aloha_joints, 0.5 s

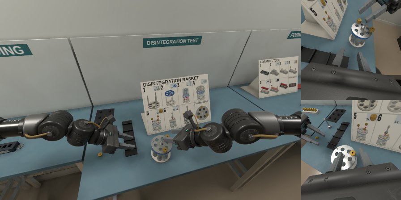R joints 89 37 -102 129 -33 -35 -69, 498 -48 124, 47 62 -63, 79 -61 -1, 49. L joints 80 56 -99 128 -26 -11 -100, 463 127 100, 28 -75 -60, -93 -36 1, 40. Torso joints 754. Base. Camera 138 10 584, 80 7 -59, 9 -100 0
[1.404, 0.974, -1.720, 2.242, -0.452, -0.185, -1.741, 0.36, 1.561, 0.650, -1.785, 2.259, -0.570, -0.612, -1.212, 0.45, 0.754, 0.000, 0.000, 0.000]

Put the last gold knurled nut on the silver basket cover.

[1.544, 1.144, -1.783, 2.235, -0.730, -0.064, -1.729, 0.36, 1.241, 0.908, -1.747, 2.110, -0.165, -0.017, -1.994, 1.00, 0.753, 0.000, 0.000, 0.000]
